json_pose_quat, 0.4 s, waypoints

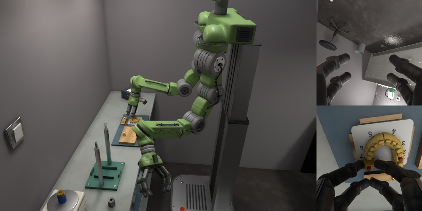R 533 -150 843, 21 -2 -98, 9 100 0, 15, tips 18 -15 147, 18 16 146, -18 7 146, -18 -6 146. L 285 611 956, -30 70 -65, -78 -57 -26, 66, tips 18 41 147, 18 -41 147, -18 -41 147, -18 41 147. Base. Camera 228 1288 1711, 7 -87 -48, -100 -9 1
{"right": {"position": [0.533, -0.150, 0.843], "rotation": [0.105, 0.044, 0.994, -0.006], "gripper": 0.015, "thumb": [0.018, -0.015, 0.147], "index": [0.018, 0.016, 0.146], "middle": [-0.018, 0.007, 0.146], "ring": [-0.018, -0.006, 0.146]}, "left": {"position": [0.285, 0.611, 0.956], "rotation": [0.291, -0.831, 0.363, 0.305], "gripper": 0.066, "thumb": [0.018, 0.041, 0.147], "index": [0.018, -0.041, 0.147], "middle": [-0.018, -0.041, 0.147], "ring": [-0.018, 0.041, 0.147]}, "base": [0.000, 0.000, 0.000]}

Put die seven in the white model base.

{"right": {"position": [0.530, -0.149, 0.841], "rotation": [0.108, 0.043, 0.993, -0.008], "gripper": 0.000, "thumb": [0.018, -0.012, 0.146], "index": [0.018, 0.011, 0.145], "middle": [-0.018, 0.002, 0.144], "ring": [-0.018, -0.002, 0.144]}}
